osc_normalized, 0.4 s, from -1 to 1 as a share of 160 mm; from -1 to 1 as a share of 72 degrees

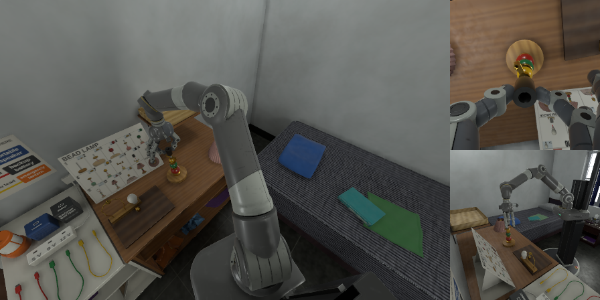R 698 132 1003, 0 0 -100, -13 99 0, 25, tips 0 -26 175, 30 95 176, 0 23 177, -30 95 176. Base. Camera 12 122 1649, 62 -29 -73, -43 -90 0

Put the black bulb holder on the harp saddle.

[-0.004, -0.001, -0.074, 0.000, 0.000, 0.000, 0.86, 0.000, 0.000, 0.000, 0.000, 0.000, 0.000, 0.000, 0.000, 0.000, 0.000, 0.000, 0.000, 0.000, 0.000, 0.000]
